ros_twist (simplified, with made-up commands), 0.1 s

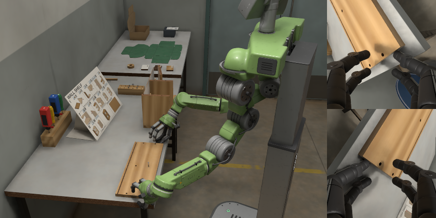R 524 67 34, 30 64 -71, 31 64 71, 40, tips 18 -28 146, 18 28 147, -18 28 147, -18 -28 147. L 384 463 33, 64 -30 -71, -64 30 -71, 40, tips 18 28 147, 18 -28 147, -18 -28 146, -18 28 147. Base. Camera -237 1359 1087, 42 -76 -50, -88 -47 -2

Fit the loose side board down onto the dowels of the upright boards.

right_twist: {linear: {x: -0.006, y: 0.020, z: -0.003}, angular: {x: 0.00, y: 0.00, z: 0.00}}
right_gripper: {position: 0.040}
right_thumb: {thumb_x: 0.000, thumb_y: 0.000, thumb_z: 0.000}
right_index: {index_x: 0.000, index_y: 0.000, index_z: 0.000}
right_middle: {middle_x: 0.000, middle_y: 0.000, middle_z: 0.000}
right_ring: {ring_x: 0.000, ring_y: 0.000, ring_z: 0.000}
left_twist: {linear: {x: 0.008, y: -0.021, z: -0.003}, angular: {x: 0.00, y: 0.00, z: 0.00}}
left_gripper: {position: 0.040}
left_thumb: {thumb_x: 0.000, thumb_y: 0.000, thumb_z: 0.000}
left_index: {index_x: 0.000, index_y: 0.000, index_z: 0.000}
left_middle: {middle_x: 0.000, middle_y: 0.000, middle_z: 0.000}
left_ring: {ring_x: 0.000, ring_y: 0.000, ring_z: 0.000}
cmd_vel: {linear: {x: 0.000, y: 0.000}, angular: {z: 0.00}}
